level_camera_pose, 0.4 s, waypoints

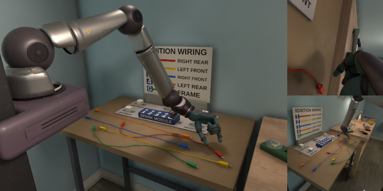R 249 458 734, 23 67 -71, 95 0 31, 26, tips 15 19 125, 15 75 125, 6 44 74, -10 40 66, -21 39 60. Base. Camera 503, -2 33 94, 100 5 0
R562614433523567429595500531026t500500500i500500500m500500500r500500500l500500500 B500500500

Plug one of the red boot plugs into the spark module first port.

R565622426517567428595509531026i501500500m500500499
